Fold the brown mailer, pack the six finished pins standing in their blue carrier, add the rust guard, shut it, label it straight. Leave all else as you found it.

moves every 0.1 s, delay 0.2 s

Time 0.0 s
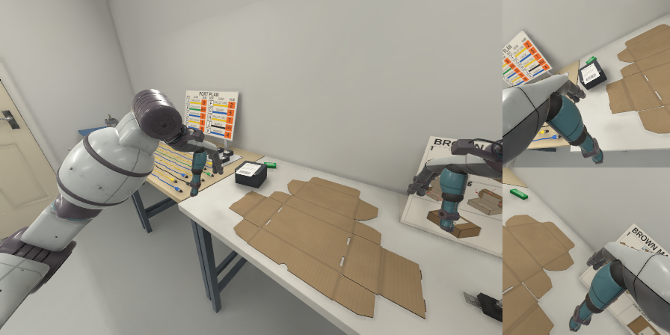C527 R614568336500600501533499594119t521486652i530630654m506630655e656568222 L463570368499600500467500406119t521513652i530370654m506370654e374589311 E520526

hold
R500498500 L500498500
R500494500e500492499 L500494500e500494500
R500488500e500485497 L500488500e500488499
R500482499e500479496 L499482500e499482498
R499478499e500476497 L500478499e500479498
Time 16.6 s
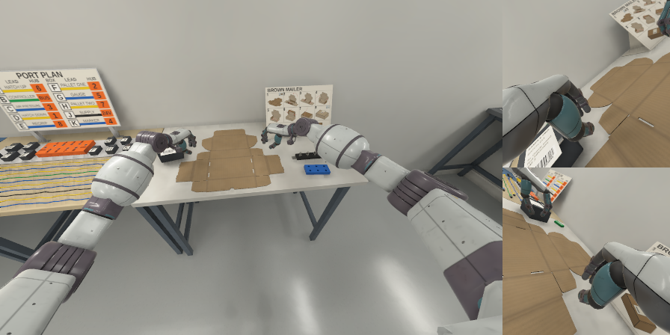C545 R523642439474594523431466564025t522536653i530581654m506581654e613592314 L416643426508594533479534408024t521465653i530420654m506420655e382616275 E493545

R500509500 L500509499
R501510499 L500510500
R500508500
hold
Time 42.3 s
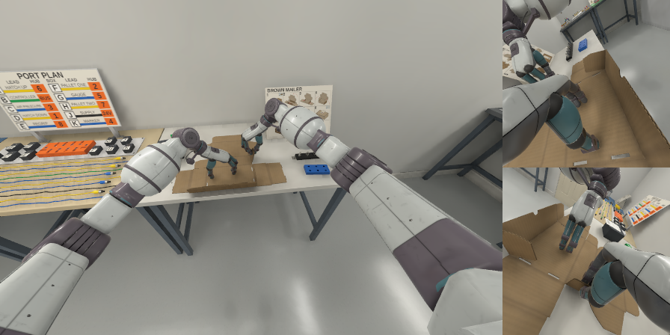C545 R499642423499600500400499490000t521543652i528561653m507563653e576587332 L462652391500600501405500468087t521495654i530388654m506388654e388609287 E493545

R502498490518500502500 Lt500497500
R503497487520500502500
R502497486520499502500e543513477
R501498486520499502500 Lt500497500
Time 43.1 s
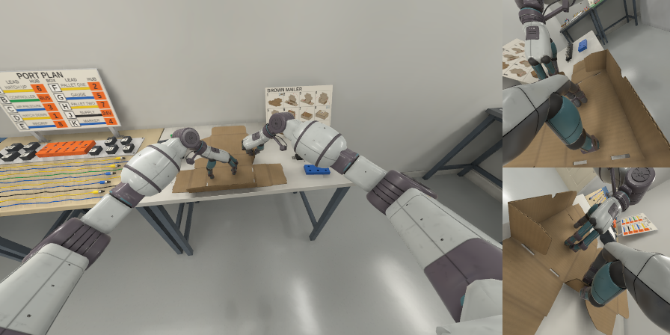C545 R500639416496588547400500491000t520542652i527560654m506561653e605598316 L463652391500600501405500468087t521495653i530388654m507388654e388609287 E493545

R501501485520500502500 Lm498501501
R501502484520500502500 Lt501497500
R501503482519499502500
R501505479516499502500t504520493i502486493m500497498 Lm498501501
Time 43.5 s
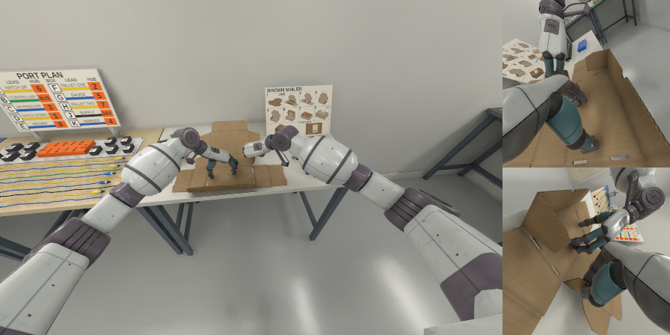C545 R501639411493572569400500491000t520542652i527561654m506561653e615604306 L463652391500600501405500469087t521495653i530388654m507388654e388609287 E493545

R502507478512500501500
R502510478507500501500
R502514480503500500500i497488494m500498499
R502517483501500500500
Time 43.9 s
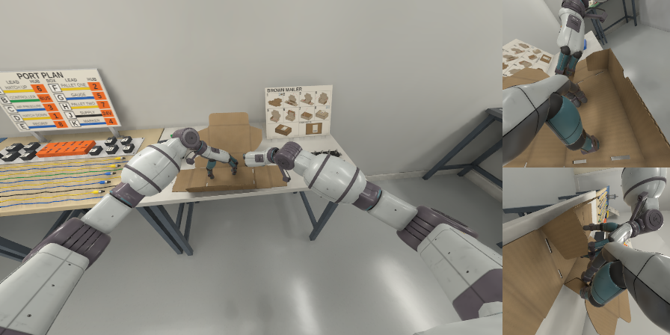C545 R502640404492558581400499490000t520542652i533560654m506561652e621610296 L462652391500600501405500469087t521496653i530388654m506388654e388610287 E493545

R501519488
R500520493500500499500t507520493i498487494 Lt501498501
R500518499
Lm499501501
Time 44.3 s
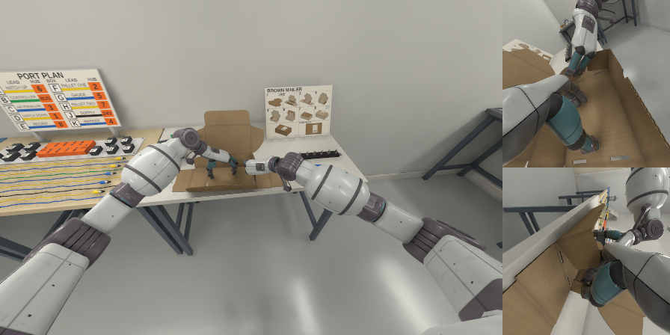C545 R502644399491556582400499490000t519543652i530561653m506562653e622613291 L462652391500600501405500469087t521495653i530388654m505388654e388610288 E493545

hold
hold
L489500499497492497500i500503500m500502501
L480491495495485494500t501496500i500506500m501505500
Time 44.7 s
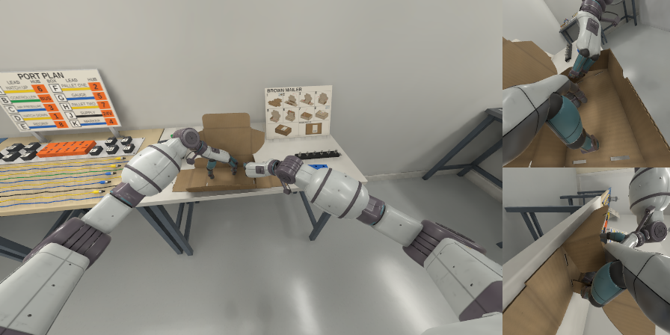C545 R502646398492556582400500490000t519543652i529561653m506562653e622614290 L462652391500600501405500469087t520495653i530388654m505388654e388610288 E493545

L474483494494482492500t501493500i500509501m501509500
R500505502499500500500 L475479493494483492500t500491499i500510500m501510499e476496480
Rt507519494i500486494 L474482494494483491500t500490500i500511500m500511500
R501505501 L473487495495483490500t500490500i500511500m500511500
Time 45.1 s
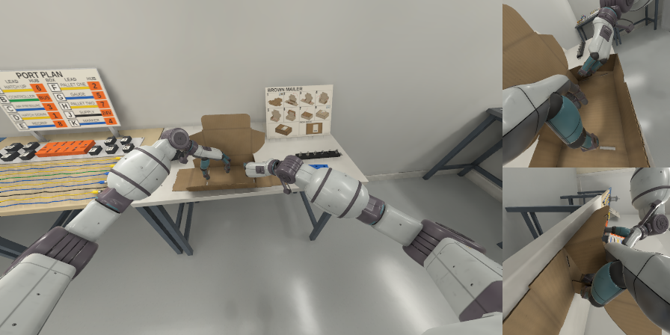C545 R503646398492557582401500490000t520543652i529561653m505562653e623614290 L454646387510599495415506448070t522488653i530398655m506397655e380610279 E493545

L471495496495484489500t500491500i500505500m500505500
L468498498496485488500t500498500i500504500m500504500
L468499499496485488500t500498500
L468500498496484488500t500497500i500504500
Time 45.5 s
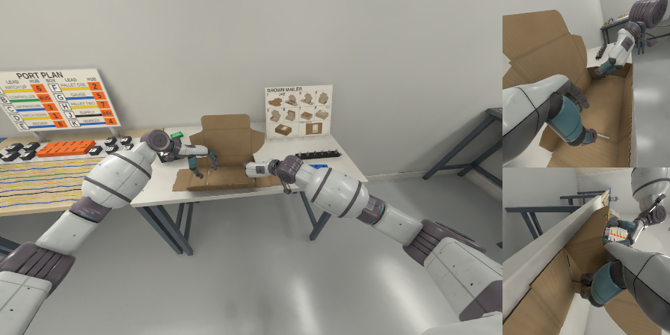C545 R503646398491557582401500490000t520543652i529560654m505562653e622614290 L445642386524597492428512432051t522478653i530407655m506406655e374610272 E493545

L469499498496484489500t501484497i500511498m500506498
L468500498496485489500t500499500i500499500m500501500
L469499499496485488500t499503500
Rt508520493m501496499 L470501500496485488500i500494501m500497501
